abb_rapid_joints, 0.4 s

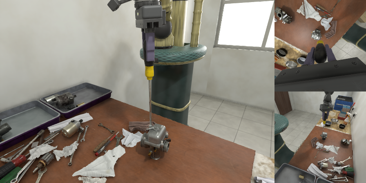R joints -32 34 -10 86 8 61 63, 541 240 342, -1 3 -100, -68 -73 -2, 33. Torso joints 724. Camera 923 502 437, -71 -57 -41, -62 79 -3
MoveAbsJ [-32.2,34.0,-9.9,85.9,8.3,60.5,62.5], vmax, fine, tool0;
g_MoveTo 33.1;
Set_torso [723.6];

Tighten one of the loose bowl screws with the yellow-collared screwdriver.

MoveAbsJ [-34.2,34.1,-12.8,86.1,9.9,60.3,72.8], vmax, fine, tool0;
g_MoveTo 23.5;
